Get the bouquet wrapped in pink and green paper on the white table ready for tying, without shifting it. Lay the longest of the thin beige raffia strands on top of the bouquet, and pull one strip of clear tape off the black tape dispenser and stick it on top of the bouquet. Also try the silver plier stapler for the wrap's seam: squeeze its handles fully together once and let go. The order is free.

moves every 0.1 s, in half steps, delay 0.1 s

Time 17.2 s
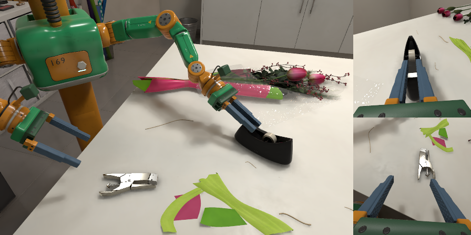C538 R442607354577564501504496400079e355557381 L553610377567535434430499428016e493566457

L500500503491500489500
L498500501492500493500
L498500501495500497500e493496485
L498496501e493492488
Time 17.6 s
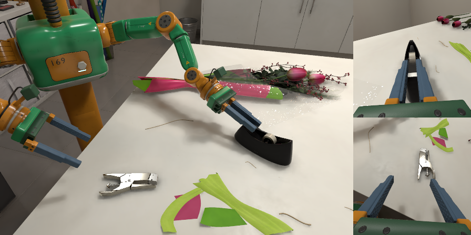C538 R442607354577564501504496400079e355557381 L553609377569527433430500429016e493566456

L497492502
L497484502501500502500
L495478504504500505500
L494476505505500506500
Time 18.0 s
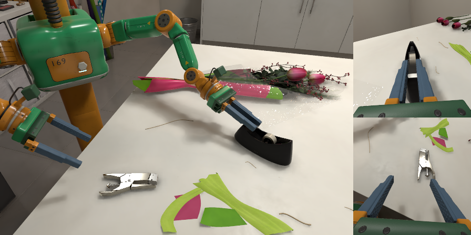C538 R443607354577564501504496400079e355557381 L554608377569528433430500429016e491562456

L492480506505500503500
L495488504
hold
L498498501500500500500
